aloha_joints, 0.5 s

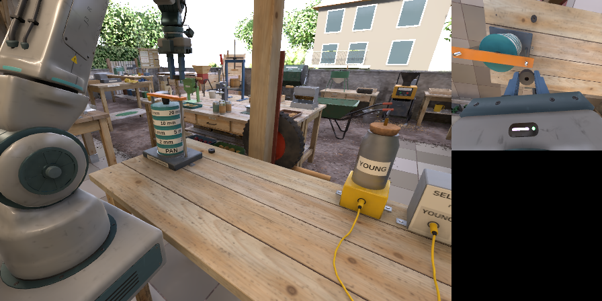R joints -2 25 24 77 -10 80 -160, 568 165 355, -1 0 -100, 9 -100 0, 30. Torso joints 583. Base. Camera -32 -388 408, 79 46 -40, 50 -86 -1
[-0.028, 0.432, 0.416, 1.351, -0.167, 1.401, -2.791, 0.27, 0.583, 0.000, 0.000, 0.000]

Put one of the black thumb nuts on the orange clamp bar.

[-0.038, 0.452, 0.399, 1.402, -0.171, 1.329, -2.785, 0.00, 0.583, 0.000, 0.000, 0.000]
